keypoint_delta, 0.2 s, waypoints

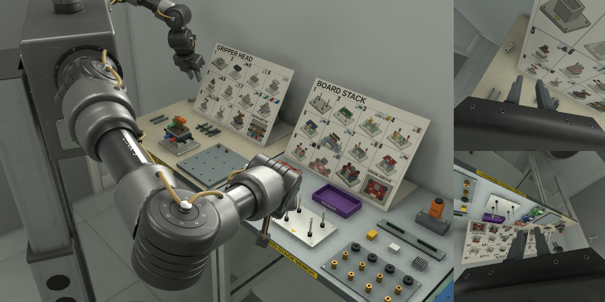R 76 666 802, -2 71 71, -100 1 -3, 21. L -137 731 1670, 18 90 41, 86 5 -51, 27. Base. Camera 1774, -1 54 84, 100 1 0

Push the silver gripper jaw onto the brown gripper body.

R502501500498499499498499498 L448571623532497453550501487 B500500500
